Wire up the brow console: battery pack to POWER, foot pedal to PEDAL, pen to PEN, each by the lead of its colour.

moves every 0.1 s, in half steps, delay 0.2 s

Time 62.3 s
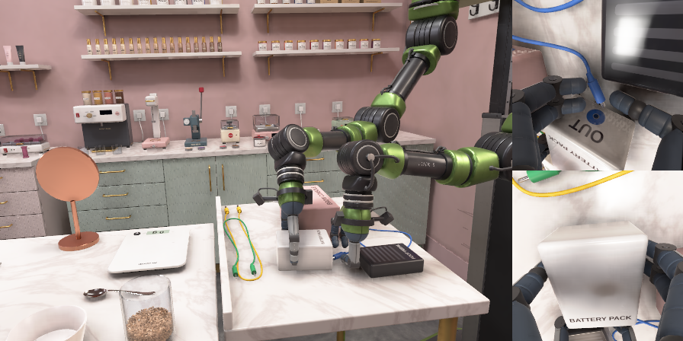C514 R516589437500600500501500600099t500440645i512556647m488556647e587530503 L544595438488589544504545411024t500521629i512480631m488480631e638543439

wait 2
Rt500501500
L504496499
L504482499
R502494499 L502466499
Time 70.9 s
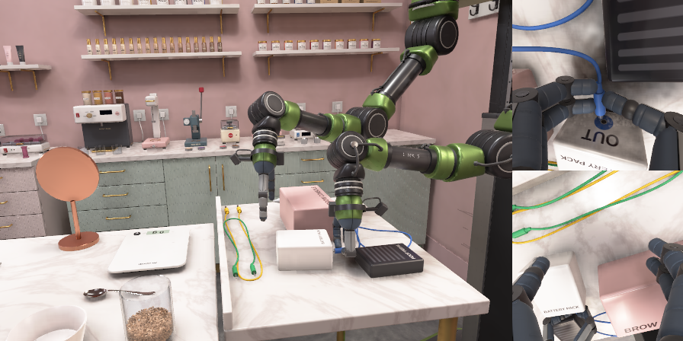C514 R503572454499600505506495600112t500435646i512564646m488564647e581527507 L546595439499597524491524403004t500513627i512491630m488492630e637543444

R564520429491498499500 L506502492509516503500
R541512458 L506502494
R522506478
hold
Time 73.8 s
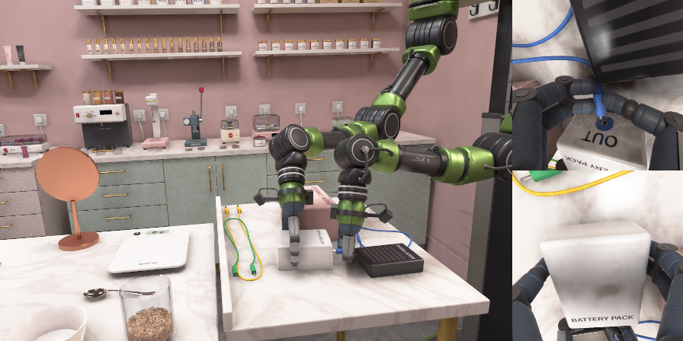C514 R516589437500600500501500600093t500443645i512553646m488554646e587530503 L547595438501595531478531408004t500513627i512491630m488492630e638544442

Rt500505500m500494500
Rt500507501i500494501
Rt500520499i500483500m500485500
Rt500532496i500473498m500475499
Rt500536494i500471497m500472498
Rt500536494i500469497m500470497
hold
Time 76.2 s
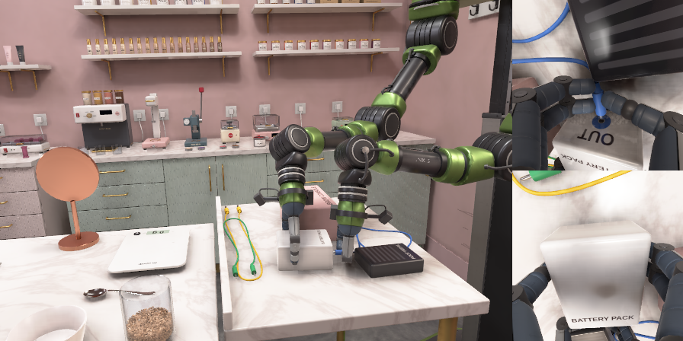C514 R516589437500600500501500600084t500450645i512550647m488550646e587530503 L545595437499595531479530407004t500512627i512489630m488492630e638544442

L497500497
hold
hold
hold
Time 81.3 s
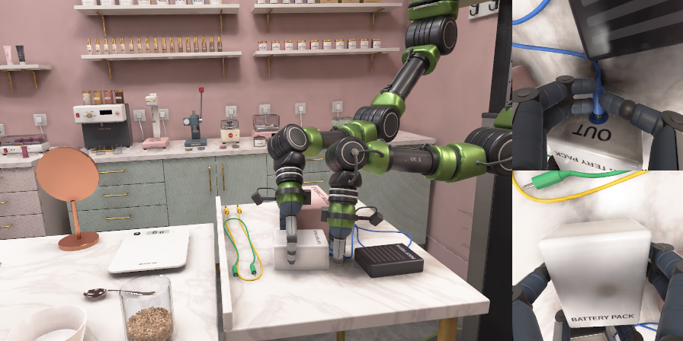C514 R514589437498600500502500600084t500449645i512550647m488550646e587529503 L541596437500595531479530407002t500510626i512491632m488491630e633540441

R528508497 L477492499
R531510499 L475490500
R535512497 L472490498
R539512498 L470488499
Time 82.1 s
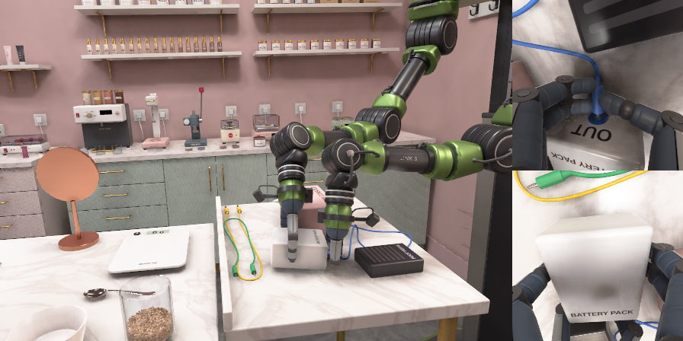C514 R515588437496600500502500600084t500449645i512550647m488550646e588531504 L539597437501595531480530407002t500509626i512490633m488490630e631538441

R533516498
R531516499 L477486499
R520516498 L489486499
R510514499 L503488497
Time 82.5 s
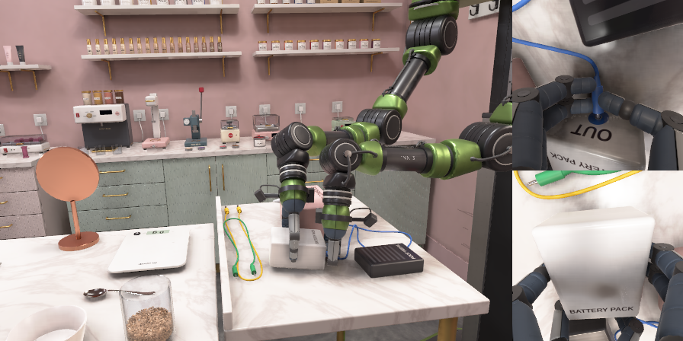C514 R515588437497600500502501600084t500449645i512550647m488550646e588531504 L538597437501595531480530407002t500509625i512490633m488490630e630537441

R506512500 L506488498
hold
hold
hold
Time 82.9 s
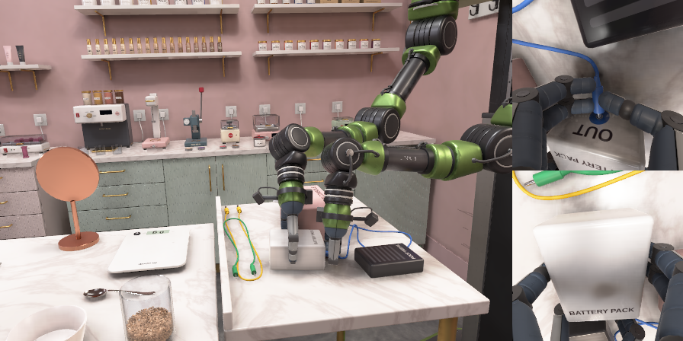C514 R515589437499600500501500600084t500449645i512550647m488550646e587530503 L539596437499595531479530407002t500510626i512490633m488491631e632539441

hold
hold
hold
hold
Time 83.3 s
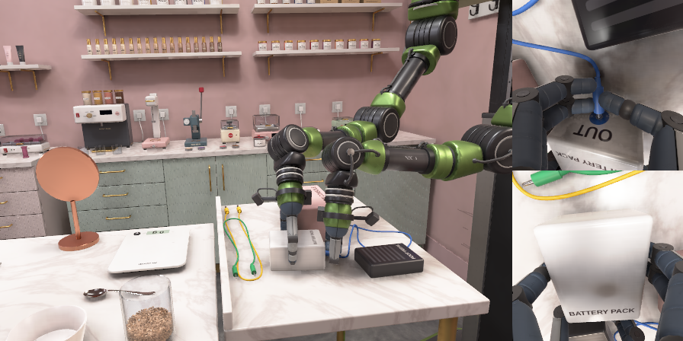C514 R515589437499600500501500600084t500449645i512550647m488550646e587529503 L539596437500595531479530407002t500510626i512490632m488491631e632539441

R512502498 L493494498t500488492m500514492
R516502497 L489494497
R518502498 L485494499
R522504497 L482494497
R525506498 L479492498
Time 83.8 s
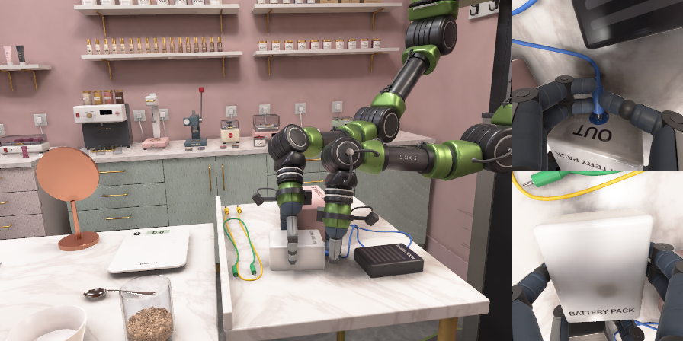C514 R515589437499600500501500600084t500449645i512550647m488550646e587530503 L539596437500595531479530407002t500510626i512490633m488491631e631538441

R528508497 L476490497
R530508497 L474490498
R535510497 L472488498
R537512499 L470486499
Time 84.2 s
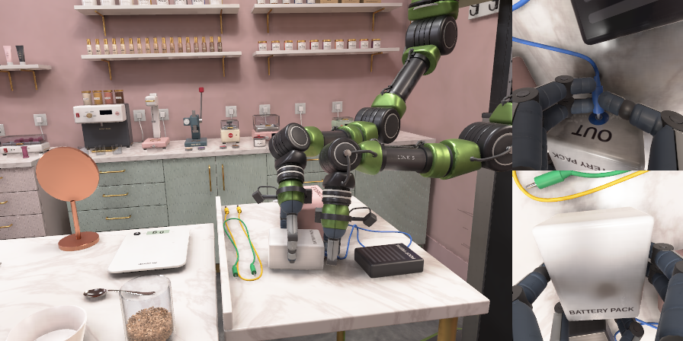C514 R515588437497600500502500600084t500449645i512550647m488550646e587530503 L538597437501595531479530407002t500509626i512489633m488491631e630537441

R539516498 L470486499
R539518498 Li500516488
L472484498
hold
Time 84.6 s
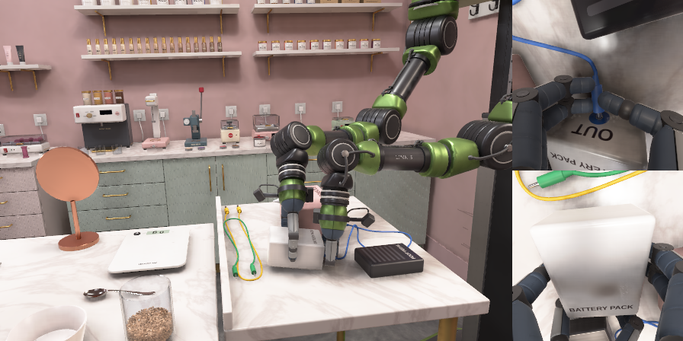C514 R516588437497600499502501600084t500449645i512550647m488550646e588531504 L537597437501595531480530407002t500509626i512489634m488491631e629536441

R531516499 L479486498
R521516500 L491486499
R508514499 L503488497
R506512500 L504488499
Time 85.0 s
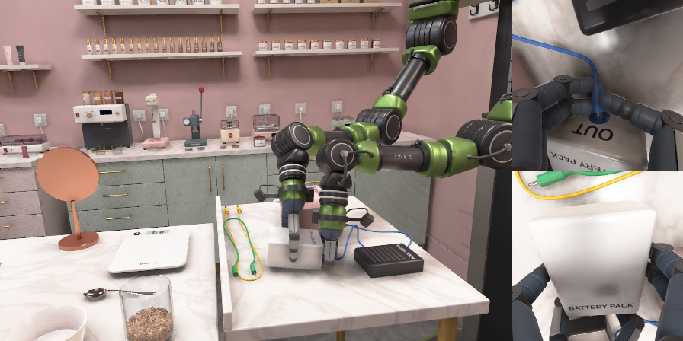C514 R515588437497600500502501600084t500449645i512550647m488550646e588531503 L537597437500595531480530407002t500509626i512489634m488491631e629536441

L501490497
hold
hold
hold
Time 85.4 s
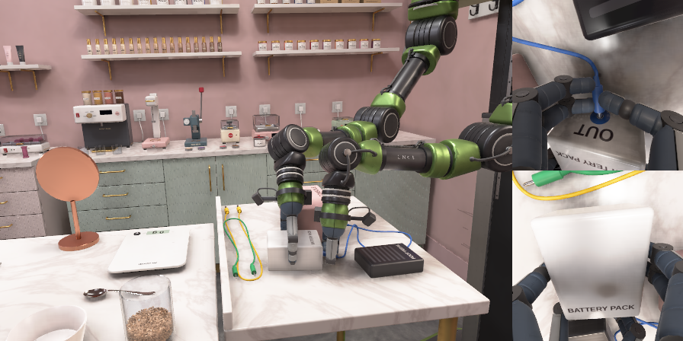C514 R515589437499600500502500600084t500449645i512550647m488550646e587530503 L537596437500595531479530407002t500510627i512489633m488491631e630538441

L503494497
L505494496
hold
hold
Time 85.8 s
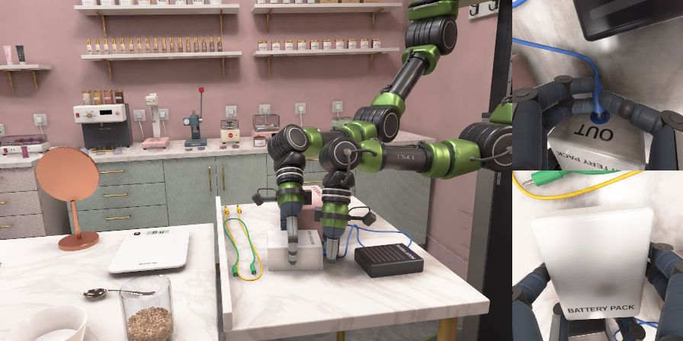C514 R515589437500600500501500600084t500449645i512550647m488550646e587529503 L538596437500595531479530407002t500510627i512489633m488491631e631538441

hold
L501496497
Lt500488491i500515490m500514491
hold
Lt500491494i500512493m500511494
L501498497t500497498i500504498m500504498
L503502497t500501500i500499500m500499500
Lt500502500i500498500m500498500
Lt500504500i500496499m500497499
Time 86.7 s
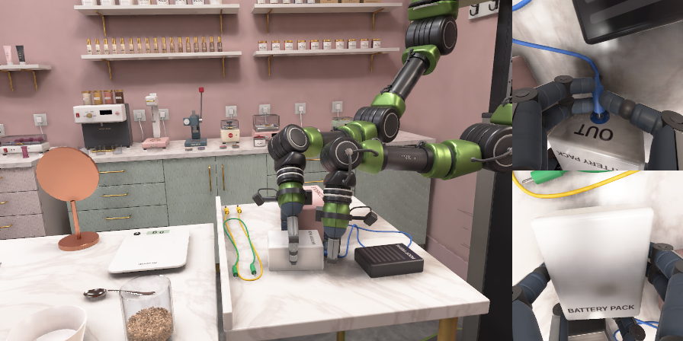C514 R515589437500600500501500600084t500449645i512550647m488550646e587529503 L538596437499595531479530407004t500510626i512488633m488489632e631538441

Lt500505500i500496499m500497499
L504500499501498502500t500506502i500494499m500494500
L504502499502492512500t500504502i500496499m500495500
L506504498503484522500t500502502i500498499
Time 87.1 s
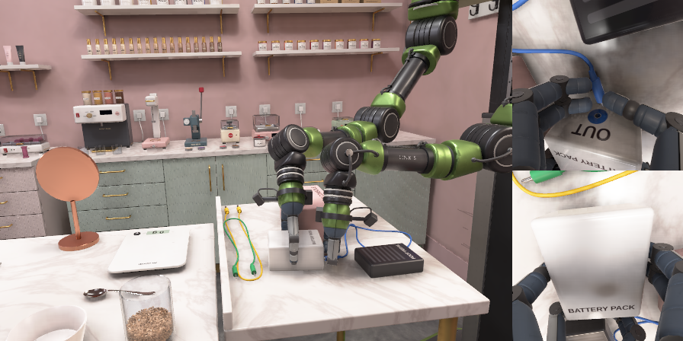C514 R516589437500600500501500600084t500449645i512550647m488550646e587530503 L538596437499595531479530407013t500515627i512484632m488486631e631538441

L508508498504478532500t500501501i500500499m500499499
L510508497503474537500t500501501
L510508497504472539500
L508508498503474537500
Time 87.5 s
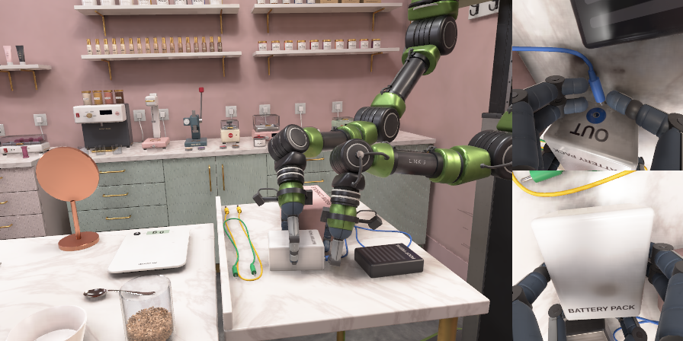C514 R516589437500600500501500600084t500449645i512550647m488550646e587530503 L538597437482593531485529405018t500518629i512483631m488483631e639545442

L506506498504482526500
hold
L504506499502496506500i500501500
L504504499t500501501
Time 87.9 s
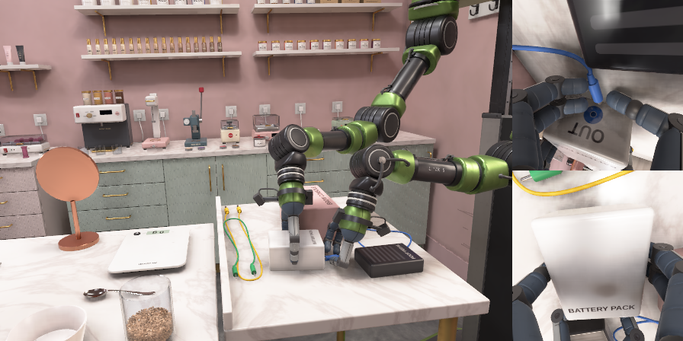C514 R516589437500600500501500600084t500449645i512550647m488550646e587530503 L538597437464588530491528405018t500517629i512482631m488483630e648550443

hold
hold
Rt500524498i500480498m500481499 Lt500505501i500498499m500497500
Rt500508500i500493500m500493500 Li500497499
Rt500499500i500501500m500501500 Lt500506501i500497500m500497500
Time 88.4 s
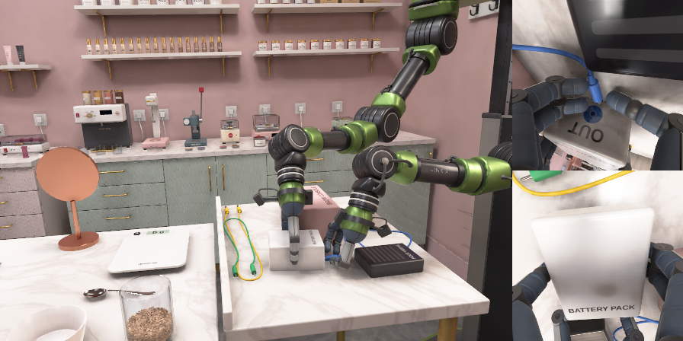C514 R516589437500600500501500600084t500449645i512550647m488550646e587530503 L538597437463588529491528404018t500517629i512483631m488483630e648550443

Rt500498500i500502500m500502500 Lt500506502
Rt500497500i500503500m500503500
Rt500496500i500504500m500504500 Lt500505502
Rt500488500i500511500m500511500
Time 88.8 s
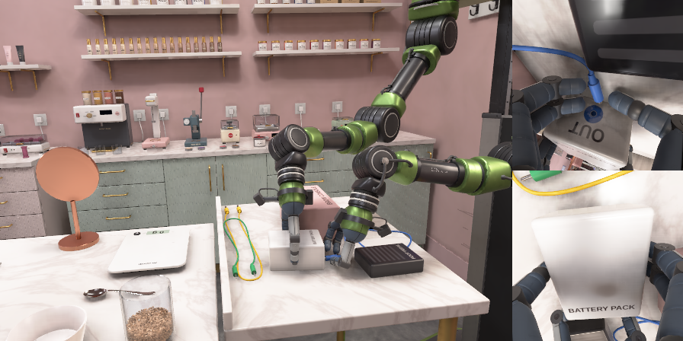C514 R516589437500600500501500600089t500447645i512553647m488553646e587530503 L538597437463588529491528404023t500520629i512480630m488480631e648550443

Rt500489501
Rm500507500
Lt500505503
hold
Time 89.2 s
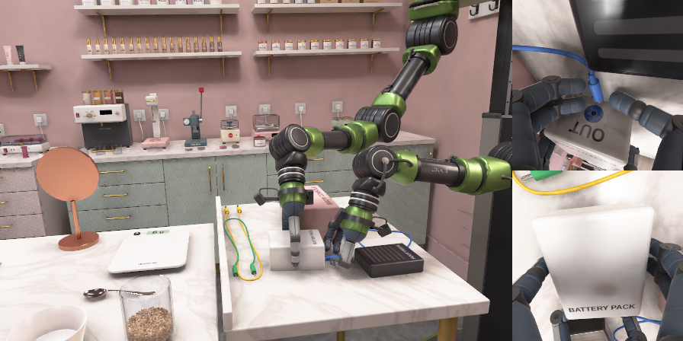C514 R516589437500600500501500600110t500436645i512562647m488562646e587530503 L538597437463588529491528404024t500521629i512480630m488480631e648550443

hold
L504504499
Rt500501500 L503490497
R501498497 L503476497
R501478497 L503464497
R502456499 L504458499t500499499
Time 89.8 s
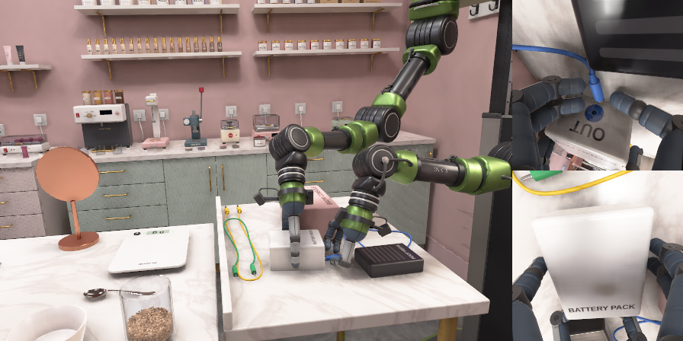C514 R516589437500600500501500600112t500435646i512563647m488564646e587530503 L538596437463588529491528404028t500524631i512480630m488480631e648550443

R502440499 L504470499t500496498
R504440499 L504482499
R504456499 L502494499
R501476497
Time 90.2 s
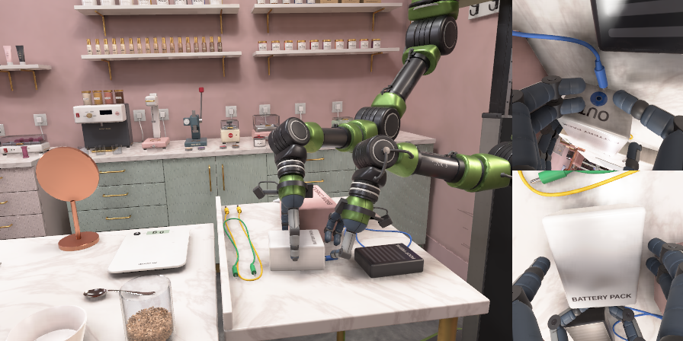C514 R516583437500600500501500600111t500435646i512563647m488564646e587530503 L538591437463588529491528404026t500523630i512480630m488480631e648550443

hold
hold
R502500499
hold
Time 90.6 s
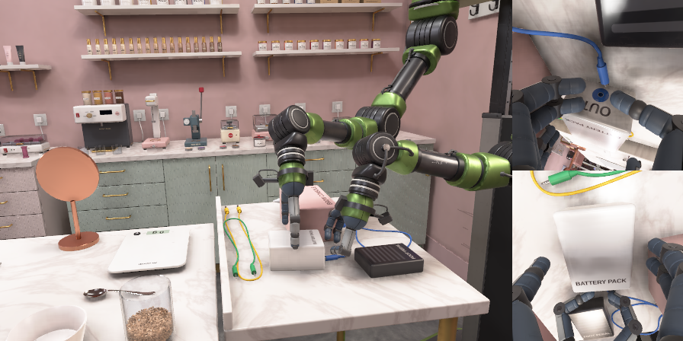C514 R516578437500600500501500600111t500435646i512563647m488564646e587529503 L538590437463588530491528405025t500521630i512480630m488480631e647550443

R501498502t500504500i500497500m500495500
R492488515502502499500t500512500i500489500m500487500 L504500499497500497500
R482472535506506498500t500512500i500489500 L504500499496500493500
R466452565508510498500t500511500i500489500m500488500 L504500501492500488500
R454440594510514497500t500511498i500489500m500488497 L505500503489500485500
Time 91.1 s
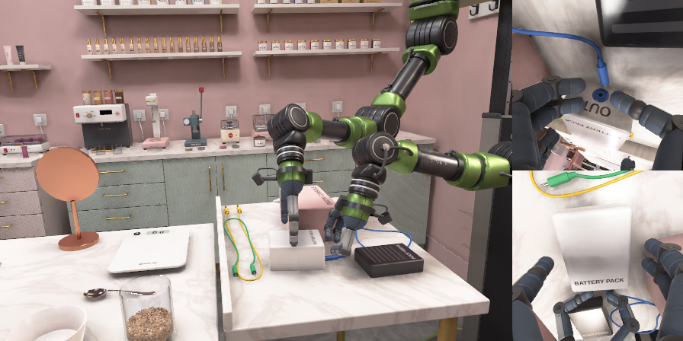C514 R514576440500600501502499600090t500446646i512554647m488552646e586529504 L538590437465589528492527404025t500521630i512480630m488480631e647549443

R452442625508522498500t500512494i500489496m500487493 L505498503486500481500
R458450646504526499500t500512489i500489492m500486487 L506498505484500478500
R468468663499532503500t500513486i500487485m500488487 L505498503483500472500
R476480674497534503500t500512489i500489487m500489491 L505498503480500471500
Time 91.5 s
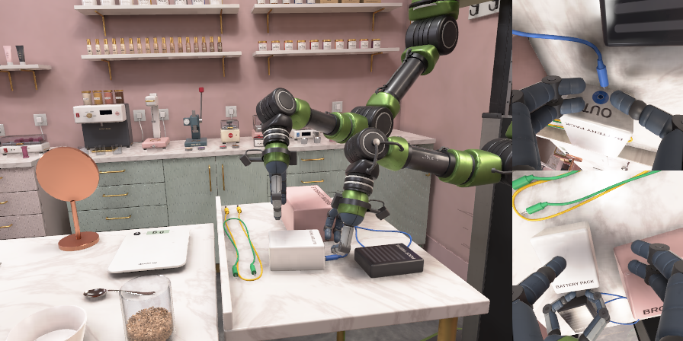C514 R506567459501600504514496599058t500461638i512539641m488535637e583531510 L539590437475594521494521402025t500521630i512480630m488480631e643547444

R482494680497534503500t500511494i500490492m500490496 L506496505480500471500
R484502679497534503500t500510498i500490497m500494499 L508496504481500473500
R488508672497530503500t500505500i500494500m500495500 L507498502484500476500
R491510656499528503500t500505500i500495500m500495500 L507498502487500479500
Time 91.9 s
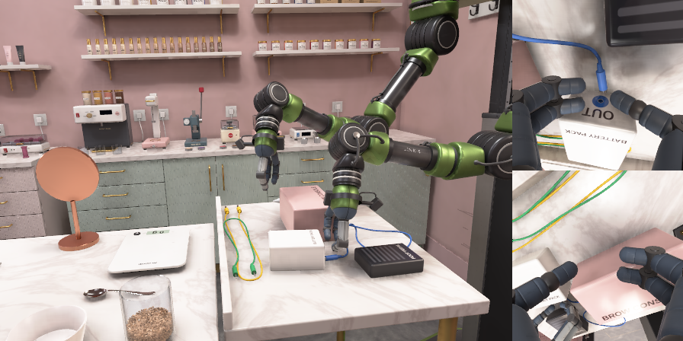C514 R502566488500600501532499595033t500475629i512526631m488524631e586539525 L540589438490599511497511401025t500521630i512480630m488480631e635542446

R494508626500522500500t500501500i500499500m500499500 L506498500491500484500
R497508595500518500500t500505498i500496499m500497499 L506498500493500490500
R499506557t500502500i500497500m500498500 L506500500496500493500
Rt500505498i500496499m500496499
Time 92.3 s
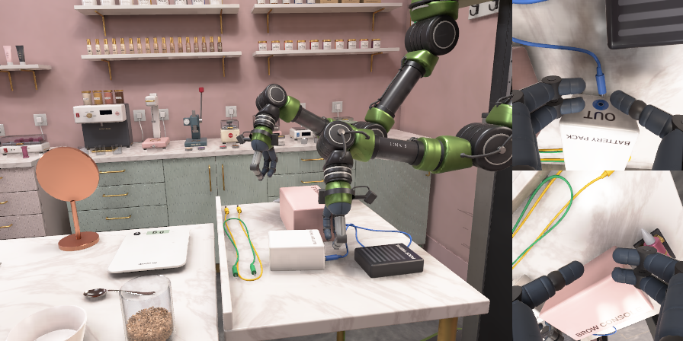C514 R501567506500600500543500590027t500478629i512523631m488522630e589544535 L540589438498600506498506400025t500521630i512480630m488480631e631538448

Rt500500501i500499500m500500501 L504500499
Rt500499501
Rm500501500
hold
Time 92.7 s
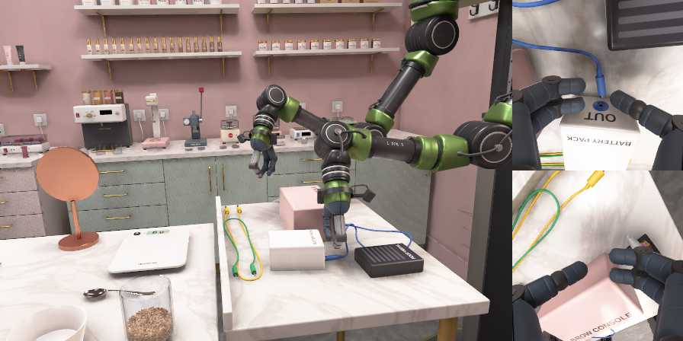C514 R501567510500600500545500589023t500480630i512520630m488520631e590544536 L540589438500600505498505400025t500521630i512480630m488480631e630538448

L504504499
L504518499
L504534499
L504544499
L504546499
L504542499
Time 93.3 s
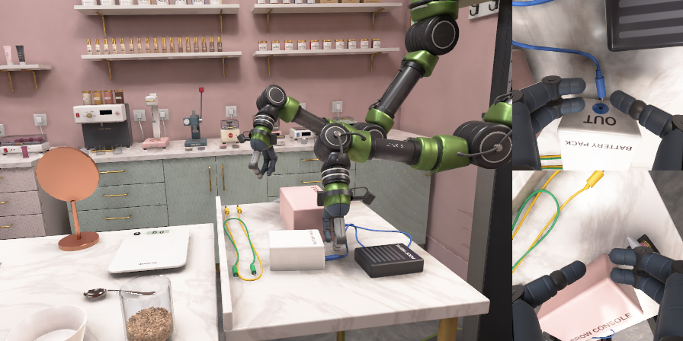C514 R501567510500600500545500589024t500479630i512520630m488520630e589544536 L540592438500600505498505400025t500521630i512480630m488480631e630537448

L504538499
L506526498
hold
L506512498
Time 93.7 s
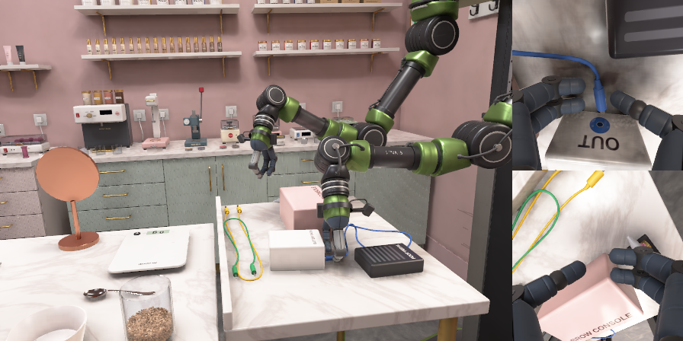C514 R501567510500600500545500589024t500479630i512520630m488520630e589544536 L540598438500600505498505400024t500521629i512480630m488480631e629537448

hold
Lt500501502
R502500499
Lt500498502i500504500m500504500
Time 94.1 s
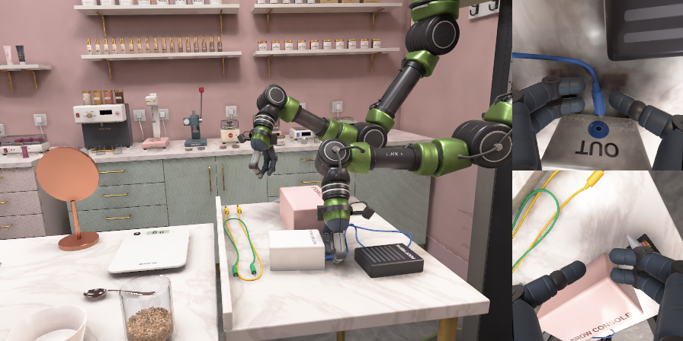C514 R501567510500600500545500589024t500479630i512520630m488520630e589544536 L540599438500600505498505400023t500520628i512480630m488480631e629537448

Lt500497502i500505500m500505500
Li500505500m500505500
Lt500497501i500505500m500505500
Lt500497501i500505500m500505500
Lt500497501i500505500m500505500
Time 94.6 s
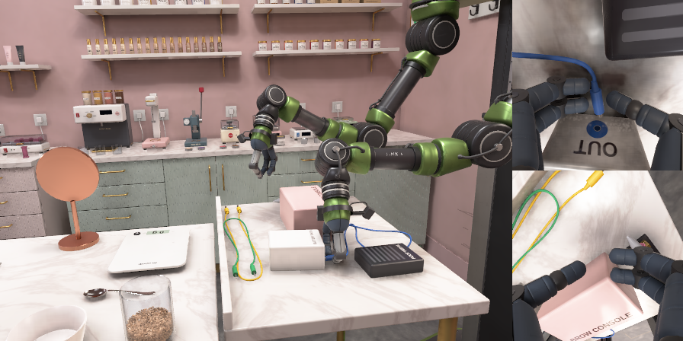C514 R501567510500600500545500589024t500479630i512520630m488520630e589544536 L540599437500600505498505400015t500517628i512485630m488485631e629537448

Lt500497501i500505500m500505500
Lt500497502i500500501m500505500
Lt500502502i500499500m500505500
Lt500499500i500503499m500502499
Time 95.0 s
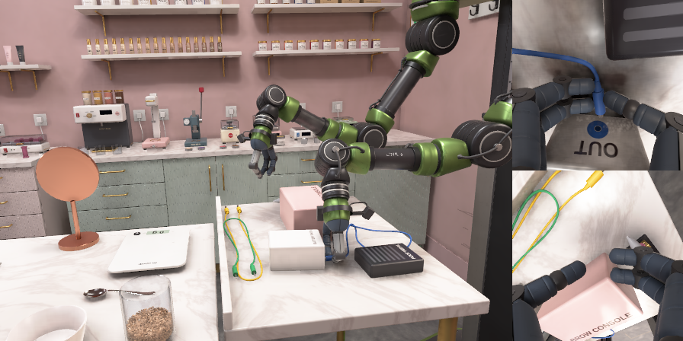C514 R501567510500600500545500589024t500479630i512520630m488520630e589544536 L540599438500600505498505400007t500514628i512489631m488490631e629537448

Lt500495498i500507497m500505497
Lt500491495i500509495m500507495
Lt500490495i500509495m500507495
hold
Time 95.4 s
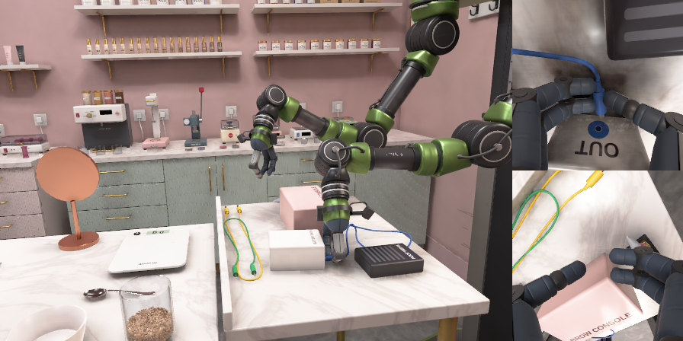C514 R501567510500600500545500589024t500479630i512520630m488520630e589544536 L540599438500600505498505400005t500513627i512490630m488492630e629537448

Lm500507496
Li500508496
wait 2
Rt500491500i500508500m500508500 L506504500
R503500497t500483506i500517506m500517506 L506500500
R502500487500498500500t500480515i500520515m500520515 L506496500
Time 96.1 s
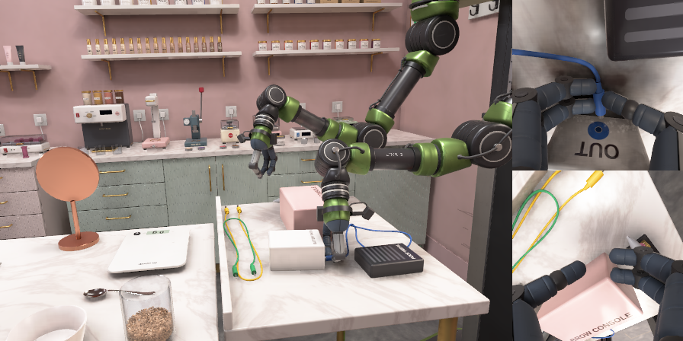C514 R501567510500600500545500589027t500478630i512522630m488521630e589544536 L540599438500600505498505400004t500513627i512491630m488492630e629537448

R503500476500496500500t500478514i500522514m500522514 L506490500
R502500468500494500500t500475509i500527509m500527509 L504486499
R503500457499490503500t500478503 L504484499
R504498427499484503500i500514501m500514501 L506482498503502501500
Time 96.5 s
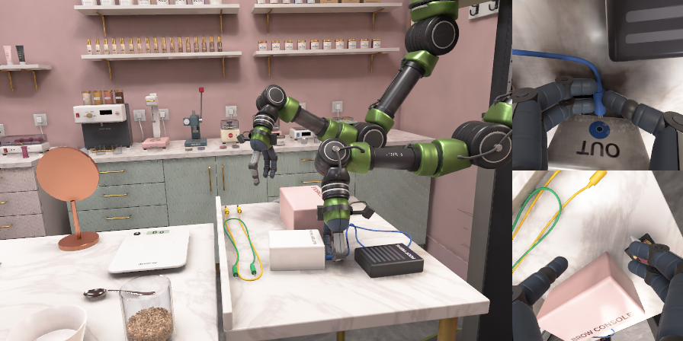C514 R501567508500600500543500590083t500450645i512550646m488550646e589544535 L541598438500600505498505400004t500512627i512491630m488492630e630538448

R503500392497478503500t500493500 L510482497508502504500
R506504360496470501500m500503500 L516488497514504506500
R508508340494466502500 L520494496521506508500
R512514328494464500500 L520500496529510505500
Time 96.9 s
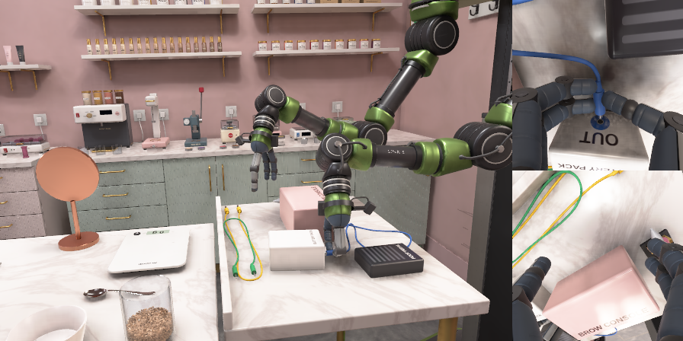C514 R501567490499600498531502595111t500435646i512564647m488564647e587542529 L541595438498600510496510401004t500512627i512491630m488492630e632539447

R516522327494464500500 L515500495535512504500
R525528328494466500500 L509500495536514501500
R533532332492468501500 L505500494536516501500
R541534344490474501500 L501500496534514500500
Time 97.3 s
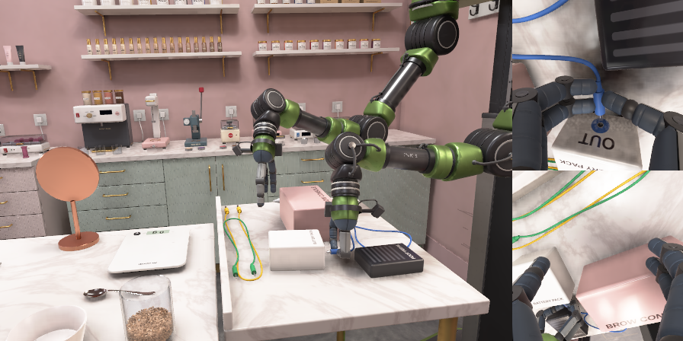C514 R503570467500600496515504599112t500435646i512564647m488564647e584535518 L543595438497597525490525404004t500512627i512491630m488492630e635542444

R544534362488480502500 L501500496530512501500
R541528390490488501500 L501500496523510501500
R533522418492492501500 L503500497519508500500
R522514449
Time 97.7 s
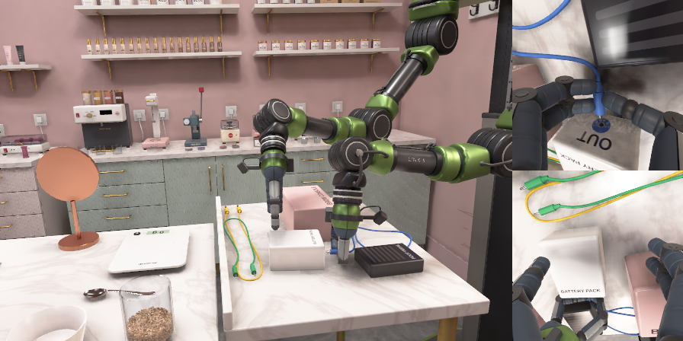C514 R509576442500600490502510600112t500435646i512564647m488564647e584530509 L543595438500591542483541411004t500512627i512491630m488492630e634541439

hold
R507504489
hold
hold
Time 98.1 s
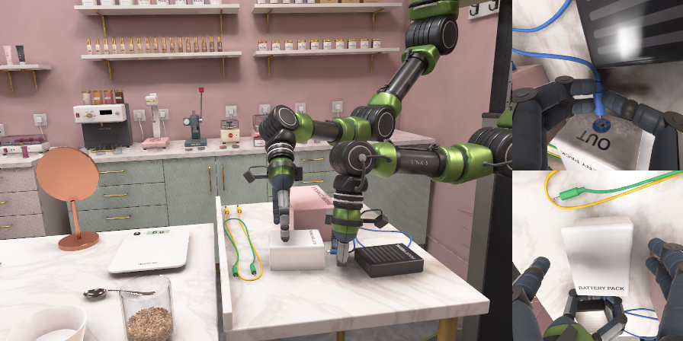C514 R511577437500599489500511599112t500435646i512564647m488564647e584529506 L543595438501589545482545412004t500512627i512491630m488492630e634540438

hold
R504518501
R504536501498502501500
R505550503
R503554501
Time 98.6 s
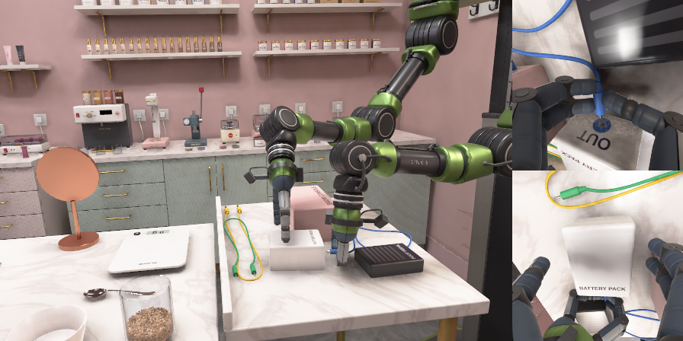C514 R511579437500599488500512599112t500435646i512564647m488564647e585530506 L543595438501589545482545412004t500512627i512491630m488492630e634540438

R502552499
R501548497
R503534497
hold
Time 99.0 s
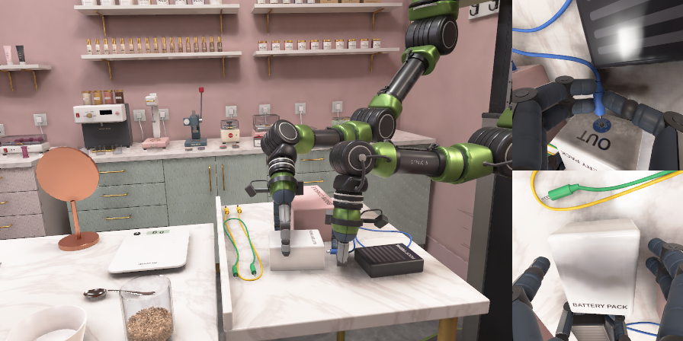C514 R511588438500599488501512599112t500435646i512564647m488564647e585531507 L543595438501589545482545412004t500512627i512491630m488492630e634540438

hold
hold
hold
Rt500504500i500497500m500496500
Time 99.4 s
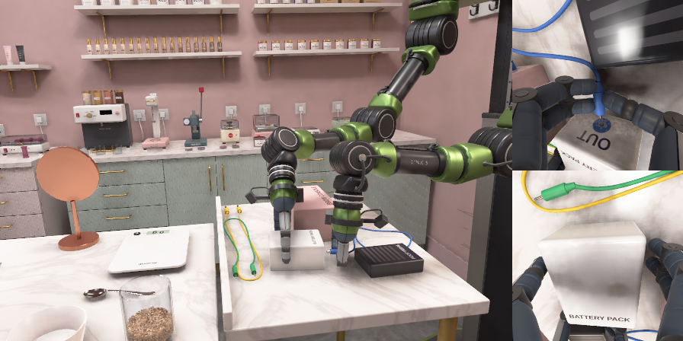C514 R511589437500599487501513599112t500435646i512564647m488564647e585530507 L543595438501589545482545412004t500512627i512491630m488492630e634540438

Ri500496500
Rt500504500i500496500m500496500
Rt500504500i500496500m500496500
Rt500504500i500496500m500496500
Rt500504500i500496500m500496500
Rt500504500i500496500m500495500
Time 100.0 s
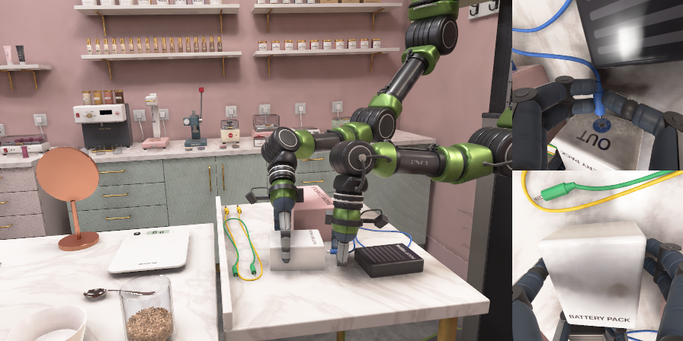C514 R511589437500599487501513599098t500442646i512557647m488557647e585530507 L543595438501589545482545412004t500512627i512491630m488492630e634540438

Rt500499500i500496500m500495500
Ri500496500m500495500
Ri500495500m500495500
Ri500495500m500495500
Ri500495500m500500499
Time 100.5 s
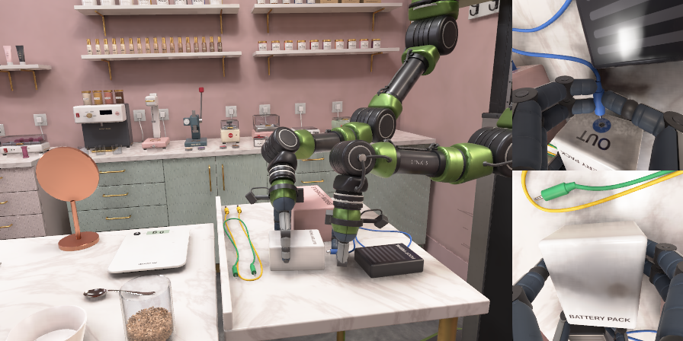C514 R511589438500599487501513599092t500441646i512551647m488551647e585530507 L543595438501589545482545412004t500512627i512491630m488492630e634540438

Ri500500499m500501500
Rt500513501i500492500m500491500
Rt500527500i500481500m500480500
Rt500536497i500472498m500472498
Rm500472497
Rt500534496i500469496m500469496
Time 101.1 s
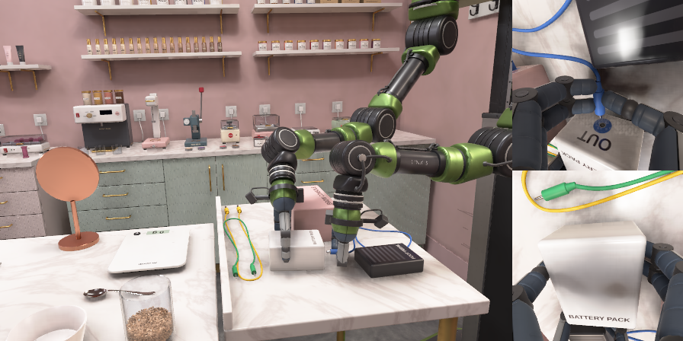C514 R511589437500599488501512599085t500447646i512549647m488549647e585530506 L543595438501589545482545412004t500512627i512491630m488492630e634540438

hold
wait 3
L497500497499504498500
L492498494499504496500
hold
